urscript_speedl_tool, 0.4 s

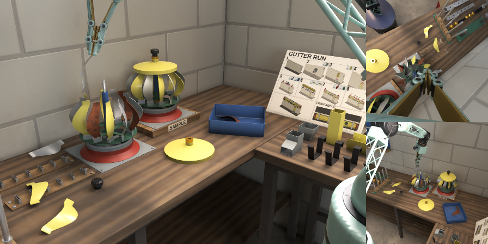R -285 212 1131, -24 96 -16, -96 -26 -7, 0. Base. Camera 1371, 0 38 92, 100 1 0

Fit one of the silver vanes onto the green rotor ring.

speedl(in_tool([-0.177, 0.045, 0.036, 0.52, -0.24, -0.05]), a=5)
rq_move(255)
set_base([0.000, 0.000, 0.000])
